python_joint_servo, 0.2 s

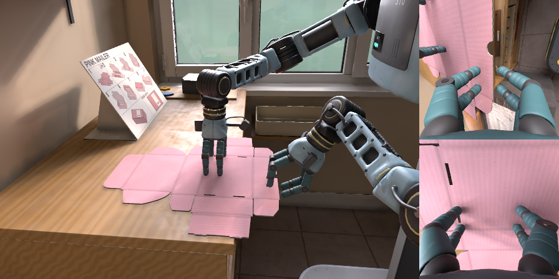R joints 58 17 -75 77 59 -87 -33, 492 -53 756, 1 0 -100, 1 100 0, 89, tips 18 -53 131, 19 52 131, -19 52 131, -19 -53 131. L joints 11 29 -72 128 -15 -93 70, 325 47 754, 57 -1 -82, -82 4 -57, 28, tips 19 22 131, 19 -22 131, -19 -22 131, -19 22 131. Torso joints 654. Base. Camera 397 731 1181, 13 -90 -41, -99 -12 -3
right.servo_j([1.010, 0.300, -1.306, 1.338, 1.032, -1.517, -0.581])
right.gripper.move(0.089)
right.move_thumb(0.018, -0.053, 0.131)
right.move_index(0.019, 0.052, 0.131)
right.move_middle(-0.019, 0.052, 0.131)
right.move_ring(-0.019, -0.053, 0.131)
left.servo_j([0.188, 0.498, -1.257, 2.225, -0.254, -1.618, 1.229])
left.gripper.move(0.028)
left.move_thumb(0.019, 0.022, 0.131)
left.move_index(0.019, -0.022, 0.131)
left.move_middle(-0.019, -0.022, 0.131)
left.move_ring(-0.019, 0.022, 0.131)
torso.move(0.654)
base.move(0.000, 0.000, 0.000)

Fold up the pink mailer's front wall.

right.servo_j([1.000, 0.296, -1.314, 1.320, 1.027, -1.500, -0.589])
right.gripper.move(0.091)
right.move_index(0.019, 0.054, 0.131)
right.move_middle(-0.019, 0.054, 0.131)
left.servo_j([0.226, 0.457, -1.204, 2.178, -0.200, -1.618, 1.218])
left.move_index(0.019, -0.023, 0.132)
left.move_middle(-0.019, -0.023, 0.132)
left.move_ring(-0.019, 0.023, 0.132)
torso.move(0.653)
